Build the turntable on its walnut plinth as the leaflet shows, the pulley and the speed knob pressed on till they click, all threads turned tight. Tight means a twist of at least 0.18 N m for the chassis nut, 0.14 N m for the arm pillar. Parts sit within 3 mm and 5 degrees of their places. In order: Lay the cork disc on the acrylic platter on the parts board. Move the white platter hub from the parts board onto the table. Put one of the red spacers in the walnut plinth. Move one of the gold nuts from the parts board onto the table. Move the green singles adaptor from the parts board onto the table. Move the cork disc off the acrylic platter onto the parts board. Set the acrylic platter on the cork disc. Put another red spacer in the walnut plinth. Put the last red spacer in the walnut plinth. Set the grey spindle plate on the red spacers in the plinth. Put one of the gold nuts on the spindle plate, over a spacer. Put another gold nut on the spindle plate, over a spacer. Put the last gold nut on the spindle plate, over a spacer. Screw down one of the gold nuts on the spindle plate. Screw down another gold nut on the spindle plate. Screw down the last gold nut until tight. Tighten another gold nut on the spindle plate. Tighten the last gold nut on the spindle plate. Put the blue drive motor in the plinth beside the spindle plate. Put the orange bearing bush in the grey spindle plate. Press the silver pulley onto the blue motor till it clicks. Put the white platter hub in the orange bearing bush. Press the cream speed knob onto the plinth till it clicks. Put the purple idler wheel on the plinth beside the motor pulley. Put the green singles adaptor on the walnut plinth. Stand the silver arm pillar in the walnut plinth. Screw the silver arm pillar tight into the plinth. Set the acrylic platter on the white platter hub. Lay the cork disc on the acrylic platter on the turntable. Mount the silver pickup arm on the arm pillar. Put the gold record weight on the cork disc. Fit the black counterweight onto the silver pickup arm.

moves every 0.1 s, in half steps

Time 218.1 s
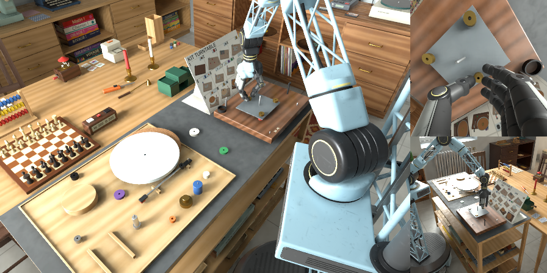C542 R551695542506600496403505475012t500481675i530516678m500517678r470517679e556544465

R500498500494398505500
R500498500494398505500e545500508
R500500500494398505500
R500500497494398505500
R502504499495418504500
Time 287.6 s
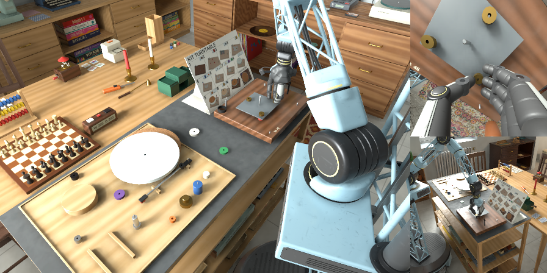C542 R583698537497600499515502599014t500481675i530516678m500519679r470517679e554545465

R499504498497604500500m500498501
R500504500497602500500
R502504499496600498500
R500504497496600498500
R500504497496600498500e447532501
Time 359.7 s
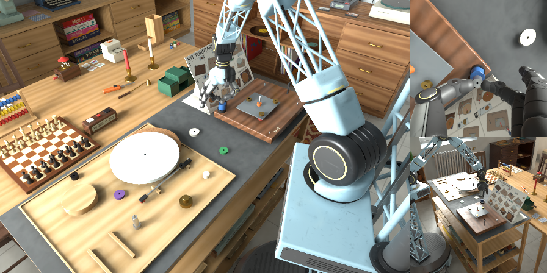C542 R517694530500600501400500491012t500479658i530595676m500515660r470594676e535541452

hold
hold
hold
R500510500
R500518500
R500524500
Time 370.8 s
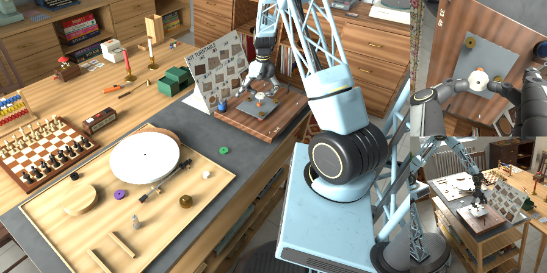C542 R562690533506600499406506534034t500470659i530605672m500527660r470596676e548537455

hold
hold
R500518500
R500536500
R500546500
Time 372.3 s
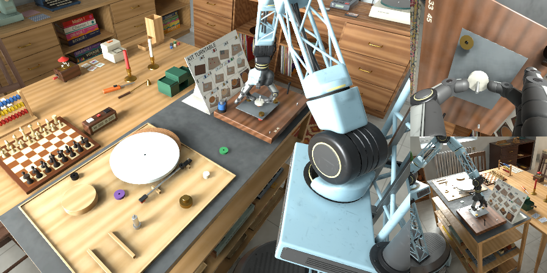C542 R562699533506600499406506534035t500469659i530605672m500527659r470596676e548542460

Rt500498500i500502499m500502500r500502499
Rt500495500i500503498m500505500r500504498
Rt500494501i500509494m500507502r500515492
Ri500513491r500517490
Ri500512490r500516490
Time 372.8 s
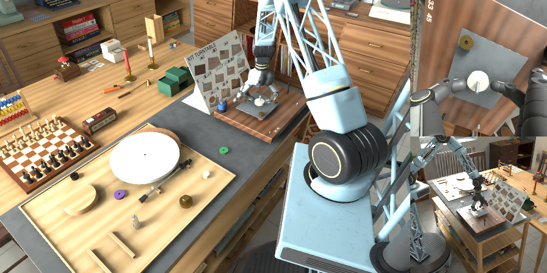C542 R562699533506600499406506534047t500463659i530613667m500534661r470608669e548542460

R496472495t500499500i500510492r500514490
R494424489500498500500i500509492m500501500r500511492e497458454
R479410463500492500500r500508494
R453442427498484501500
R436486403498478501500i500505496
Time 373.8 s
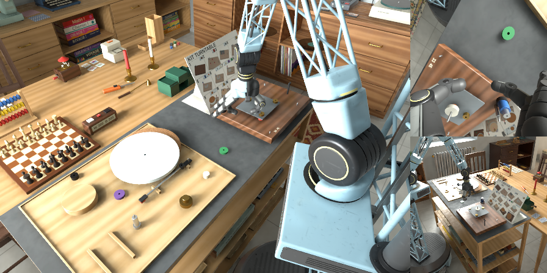C542 R537691494504600500400504504049t500463659i530625657m500535661r470623659e544524434

R430520392498476501500e474488457
R430522392500476503500e472490458
R432522394500476503500e473492463
R432522394497476502500e473496465
R432522394497476502500
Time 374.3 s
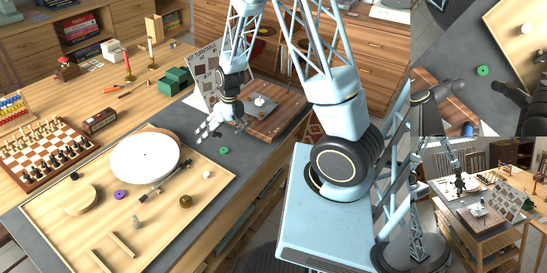C542 R519696466502600501402503481049t500463659i530625657m500535661r470623659e536522423

R432522394498476501500
R433522395500476503500
R431524396498476504500
R444526412497480502500
R462526438498486501500
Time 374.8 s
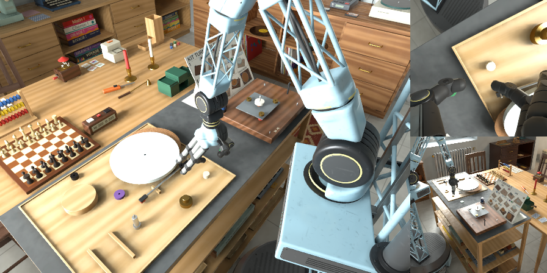C542 R502703440501600501408501462049t500463659i530625657m500535661r470623659e526523413

R473528460498490501500
R480528468498492501500
R484522477
R492510486498498501500
hold
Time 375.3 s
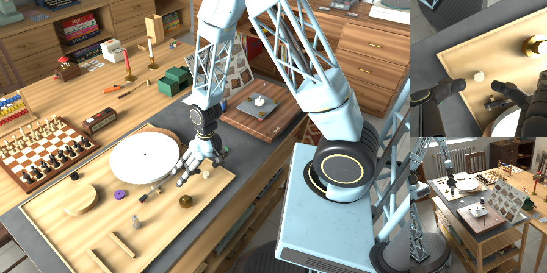C542 R498708434501600500410501457049t500463659i530625657m500535661r470623659e519527413

hold
hold
R500528500t500503499m500497499r500502498
R498550501t500505499m500495499
R497540502
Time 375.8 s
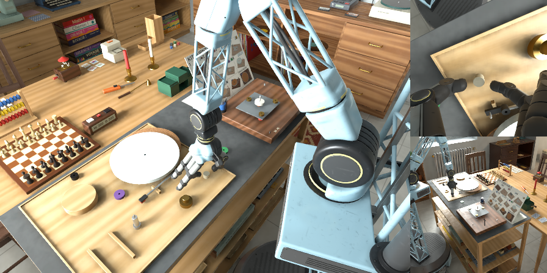C542 R498715434501600500410501457044t500465659i530625657m500532661r470622659e515531417

R498512501t500503499m500497499
Rm500495499
Rt500504500
Rt500504499i500498501m500497499r500502498
Rt500503500i500500499m500498500r500503497
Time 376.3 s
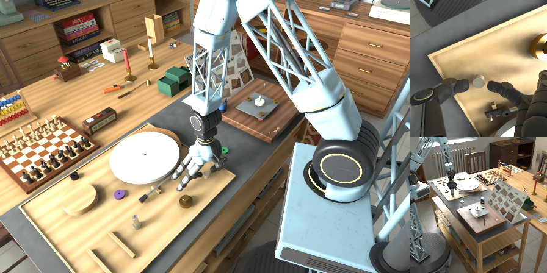C542 R498715434501600500410501457034t500470658i530623658m500527659r470621660e515533418

Rt500504500i500501499m500496501
hold
Rt500504500m500495500
Rt500504500m500495500
Rm500495500
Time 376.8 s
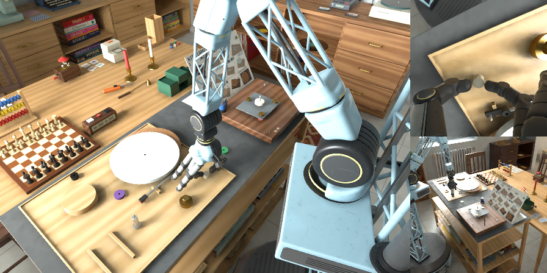C542 R498715434501600500410501457024t500474658i530625656m500522660r470621660e515533418

Rt500503500m500495500
Rt500504500m500495500
Rm500495500
Rt500500499m500499499
Rt500502498i500498502m500495497r500502498
R500502500t500504497i500493506m500492495r500499501
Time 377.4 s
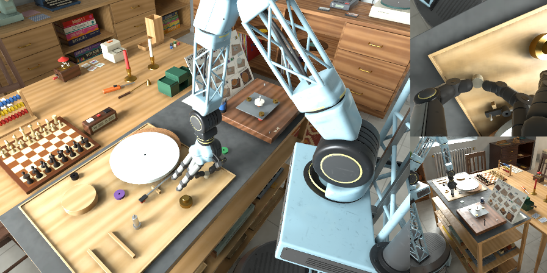C542 R498715434501600500410501457018t500476659i530625657m500517660r470621660e515532418

Rt500506497i500493506m500490495r500495504
Rt500506497i500492506r500492506
Rt500507497i500492506m500489495r500492506
Ri500492506r500492506
Ri500492505r500492505
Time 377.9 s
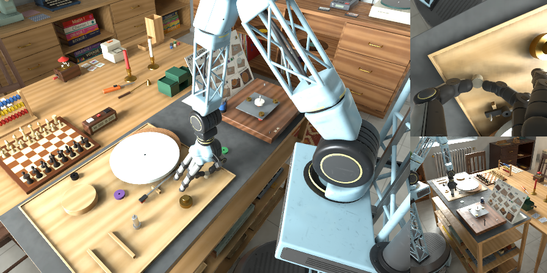C542 R498715434501600500410501457017t500476658i530613666m500517660r470612668e514533418

Ri500492505r500495503
Ri500492505
R500498500i500492505r500496502
R500496500i500492505r500495503
R500492500
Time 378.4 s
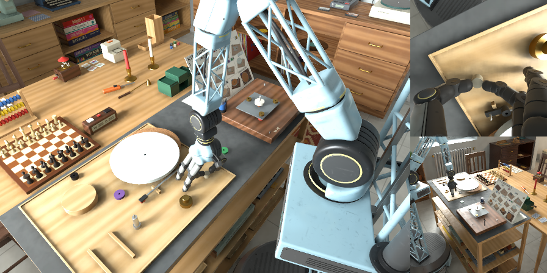C542 R498715434501600500410501457017t500476659i530601674m500517660r470603673e515532418

R505488503t500507496r500496502
R530472522
R560456544
R586456564i500500499r500498501e572464520
R598470573e563474525
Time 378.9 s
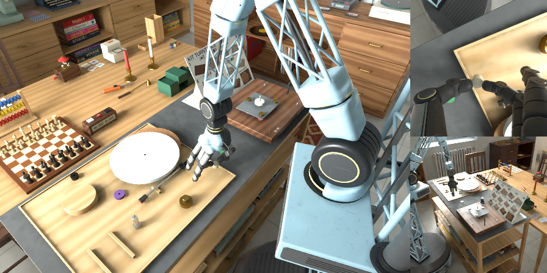C542 R509707443500600500410500457017t500476659i530598676m500517660r470599675e527525420

R599480575i500499500r500498501e558482528
R601480576i500497501e560486531
R601478576e564486533
R599480575e567488534
R601480576502500499500e566492529
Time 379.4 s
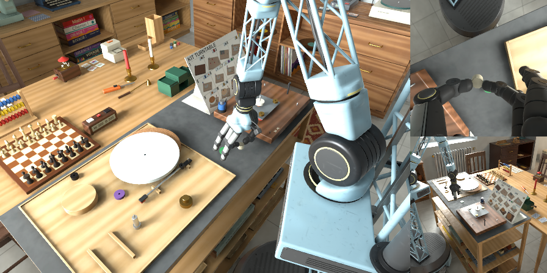C542 R536701462500600500410499457017t500476659i530595676m500517660r470598675e545521430

R603480576e565492528
R603480576e562496527
R601484573e557500527
R579496558
R551510539
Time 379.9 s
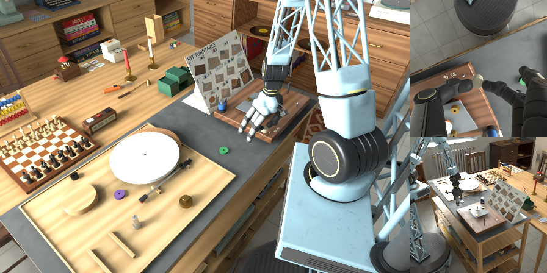C542 R561697481499600500410499457017t500476659i530595676m500517660r470598676e562521438

R534520527
R529520523
R521514514
hold
R500500500
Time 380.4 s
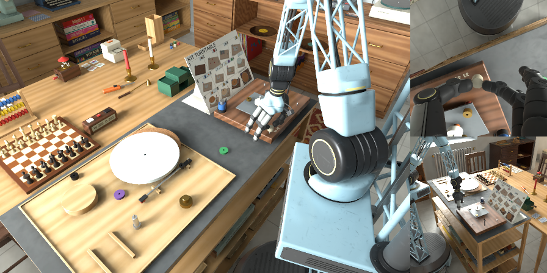C542 R568701486500600500410500457017t500476659i530595676m500517660r470598676e565524444

R500500500
hold
R499502498
R499506498
R499512498
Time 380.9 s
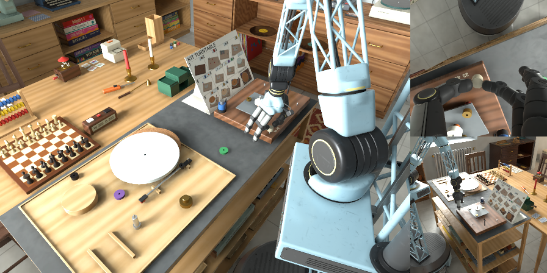C542 R567701486500600500410500457017t500476659i530595676m500517660r470598676e565524444

R500514500
R500510500
hold
hold
R499510498
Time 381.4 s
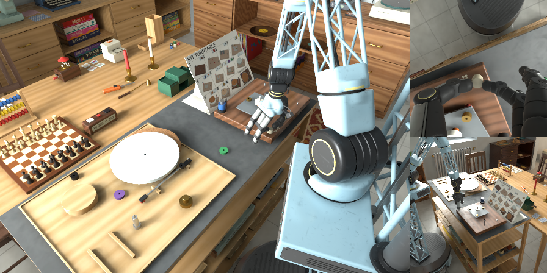C542 R567704486500600500410500457017t500476659i530595676m500517660r470598676e565526446

R499522498
R500528500
R500526500
R500524500
hold
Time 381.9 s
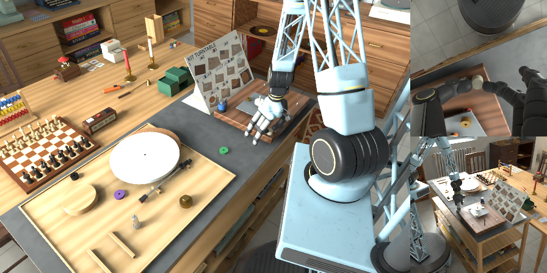C542 R568707486500600501410500457019t500475656i530595676m500518658r470598676e565528450

hold
hold
R497512500
R497504500
R498496501
R500490500
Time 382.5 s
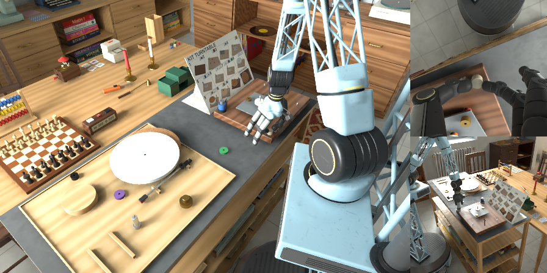C542 R567706486500600500410500457018t500475658i530595676m500516660r470598676e565528449

R500490500
hold
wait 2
Rt500504498m500495497
Rt500499500m500499500
Rm500501500
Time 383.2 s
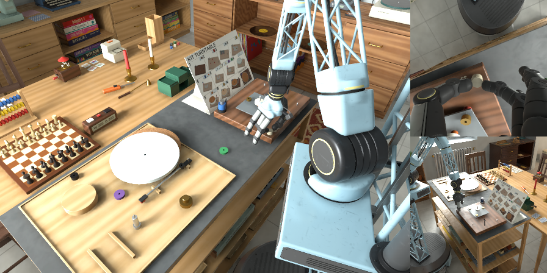C542 R567705486500600500410500457018t500475659i530595676m500516661r470598676e566527448

R500498500t500499500
Rt500498500m500502500
Rt500497500i500514493m500506500r500512493
Rt500494499i500520489m500509499r500516490
Rt500492499i500520488m500511499r500516490
Rt500490500i500516489m500511499r500516489
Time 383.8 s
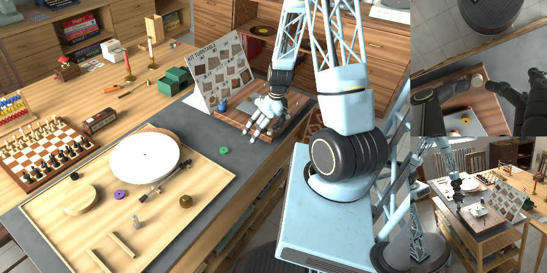C542 R567705486500600500410500457032t500470658i530612667m500525660r470612667e565527448

Rt500492502i500511491m500509500r500512491
Rt500496500i500507494m500506500r500508493
Rt500499500i500503497
R484482492500504500500t500500499i500503497r500502498
R454450477500510500500r500505496e477466442
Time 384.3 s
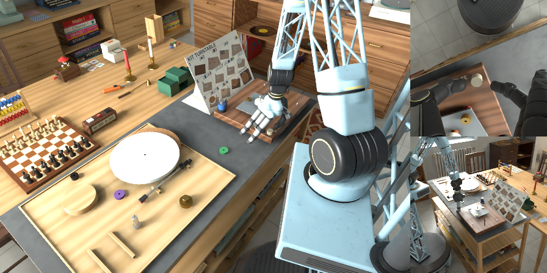C542 R566704486500600500409500458047t500463658i530620661m500534660r470620661e565526446

R421444461500516500500r500505496e472460428
R396470449500520500500i500503497e465476446
R384498446500524500500i500503497e457494468
R380506442500524500500i500503497e453500479
R381506439498524501500i500507494e451502483
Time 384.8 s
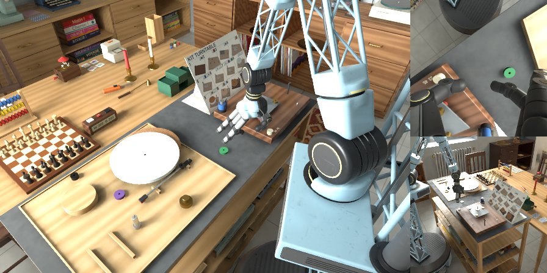C542 R540697473501600501403501476047t500463658i530617663m500534660r470623658e554520433

R379508440498524501500e452506484
R379508443498526501500i500508493e452510484
R379506440500526503500i500503497e453510486
R381506439500524503500e453512489
R380508442498524501500e453516491
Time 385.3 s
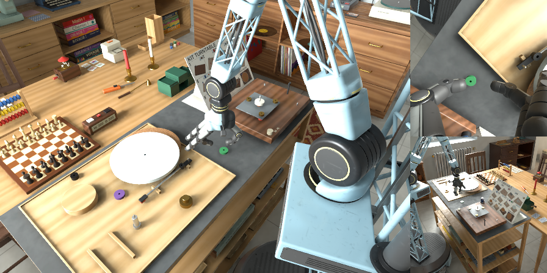C542 R508699457501600501400501499047t500463658i530625657m500534660r470623658e540523428

R380508442498524501500e453520496
R380506442500526503500e447520488
R380508442500526503500e436522474
R379508440500524503500e429524462
R378508438498524501500e425526457
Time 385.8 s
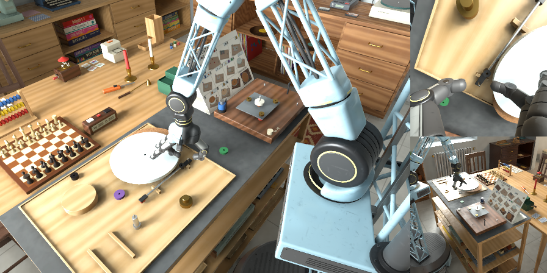C542 R476701441501600500402501522047t500463658i530625657m500534660r470623658e523528422

R376506440500526500500e426528454
R375508438501526502500
R375508438501526502500
R375506438500524503500
R376508440500524503500
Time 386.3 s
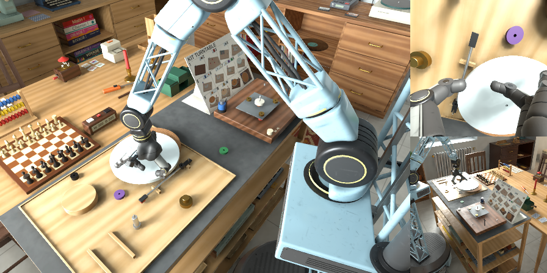C542 R443703425501600500411501545047t500463658i530625657m500534660r470623658e503537409

R381510443501524502500
R407516453501518502500
R440522469500512503500
R458524479500510503500
R461522482500508503500
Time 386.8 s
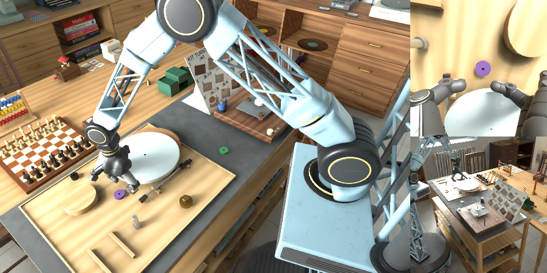C542 R422707415501600500418501558047t500463658i530625657m500534660r470623658e490548399

R474516487
R492506496
hold
R501500502500500500500
hold
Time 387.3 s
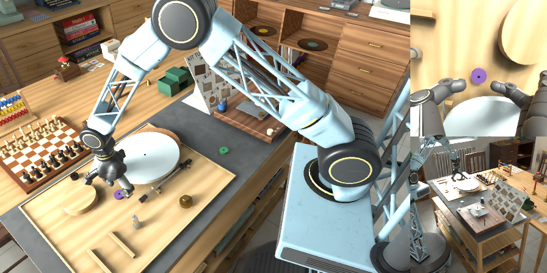C542 R417710413500600500420500560047t500463658i530625657m500534660r470623658e488551398

hold
R501526502
R500550500
R500542500
hold
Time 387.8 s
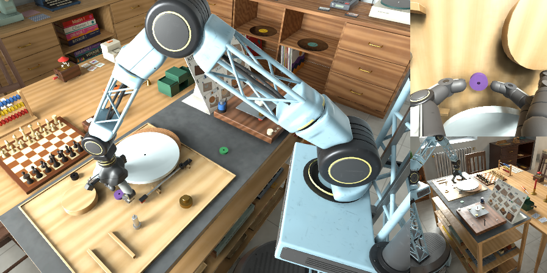C542 R417717413501600500420501560047t500463658i530625657m500534660r470623658e485555399

R500498500
hold
Rt500501500m500498500
Rt500504500m500495500
hold
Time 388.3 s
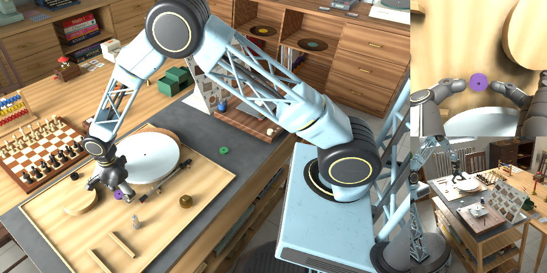C542 R417717413501600500420500560046t500464658i530625657m500533660r470623658e485555399

Rm500495500
Rt500504500m500495500
Rt500506500m500495500
Rm500495500
Rt500504500m500500501
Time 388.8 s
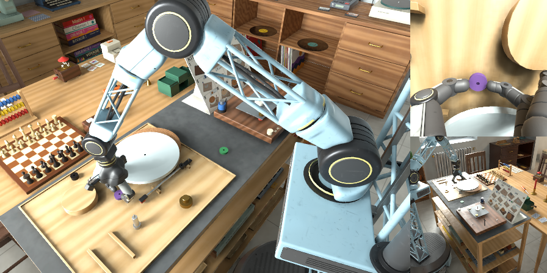C542 R417717413501600500420500560033t500470658i530625657m500526660r470623658e485555399

Rt500501499i500499501m500497499r500501499
Rt500505497i500494505m500490496r500498502
Rt500508495i500493506m500484492r500494505
Rt500509495i500492506m500484492r500492507
Rt500511495i500492506m500482492r500491507
Rt500512495i500492506r500493505
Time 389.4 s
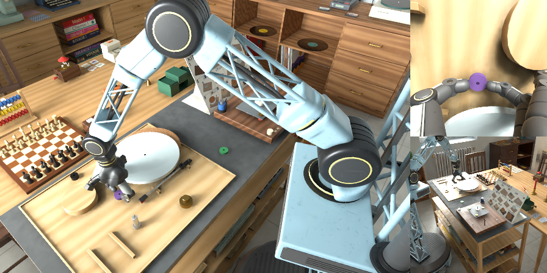C542 R417717413501600500420500560031t500470658i530616664m500525660r470615666e485555399

Ri500492505r500495504
Ri500492505r500495503
Ri500492505
Ri500492505r500498501
R502498499i500492505
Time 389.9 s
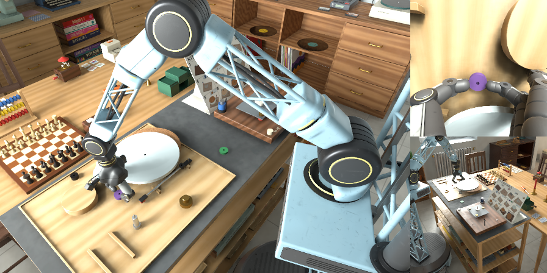C542 R417717413500600501420500560031t500470659i530605671m500525660r470606671e485555399

R503496500i500492504m500482491
R503494500
R500486500i500494503
R500444500i500495502
R502398503500502500500
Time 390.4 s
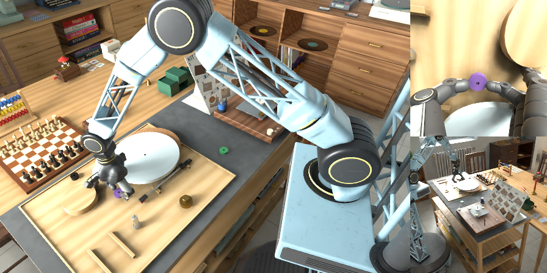C542 R417714413500600500420500560031t500470659i530597675m500525660r470603673e487551398

R514372514500510500500
R529380533499522498500
R552412563499540498500
R576446590499556498500
R589476603499566498500
